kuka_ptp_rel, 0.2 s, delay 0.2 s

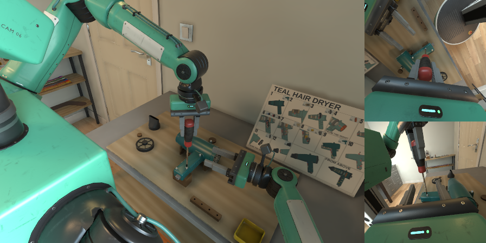R joints 33 60 -42 110 153 -63 95, 471 -176 176, -17 99 0, 99 17 -1, 56. L joints 132 2 -114 101 131 -67 125, 449 -94 250, -1 -1 -100, -70 71 0, 29. Torso joints 571. Base. Camera 39 -394 651, 64 51 -58, 63 -77 2

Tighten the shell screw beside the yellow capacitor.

R: PTP_REL {A1 0.05, A2 -0.05, A3 -0.03, A4 -0.04, A5 -0.03, A6 0.00, A7 0.04}
L: PTP_REL {A1 -3.93, A2 1.77, A3 3.97, A4 0.50, A5 -4.68, A6 -3.12, A7 -19.70}
L: GRIP(0.1)
